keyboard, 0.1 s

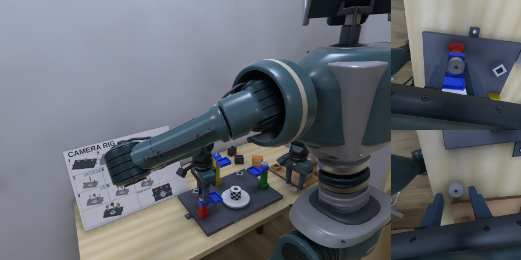R 374 621 809, 0 100 0, -60 0 80, 44. L -5 557 679, -3 100 -1, -38 0 92, 31. Base. Camera 662, -2 40 92, 100 6 0

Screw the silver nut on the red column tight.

L> k1 e12 x9
